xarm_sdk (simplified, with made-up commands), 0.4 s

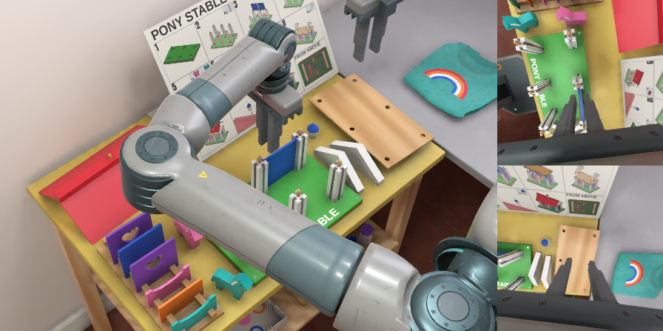R 598 -314 914, 0 0 -100, -13 -99 0, 37. L 582 11 884, 0 -1 -100, 100 -7 0, 17. Base. Camera -26 666 1908, 45 -44 -78, -70 -71 0
right.set_servo_cartesian([598.0, -314.3, 913.5, 179.9, 0.0, -7.4])
right.set_gripper_position(244)
left.set_servo_cartesian([582.0, 10.9, 884.1, 179.8, 0.4, 86.0])
left.set_gripper_position(111)
base.move(0.0, 0.0, 0.0)

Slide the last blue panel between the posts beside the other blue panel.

right.set_servo_cartesian([598.1, -313.1, 913.4, 179.9, 0.0, -7.4])
right.set_gripper_position(248)
left.set_servo_cartesian([595.9, 136.2, 890.8, 179.9, 0.4, 86.0])
left.set_gripper_position(137)
